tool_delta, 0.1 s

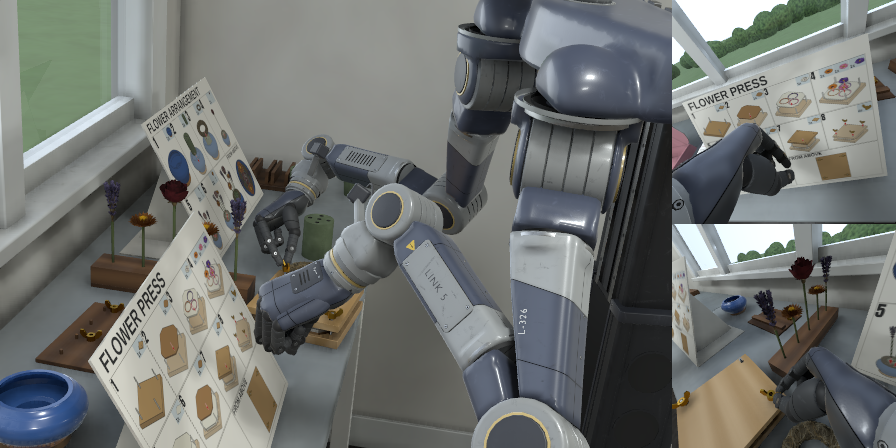R -39 662 1478, 23 68 -69, -97 9 -23, 0, tips 16 38 124, 17 51 125, 6 45 63, -11 43 56, -22 41 51. L -16 553 979, -5 97 25, 98 0 19, 0, tips 14 -38 125, 16 -55 126, 6 -43 74, -10 -40 66, -22 -39 60. Base. Camera 730, 3 37 93, 100 -9 0

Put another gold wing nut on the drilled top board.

R502499501495485496500t502509497i502491496m500499500r500500500l501499501 L500500500t500500500i499500500l500500500 B500500500
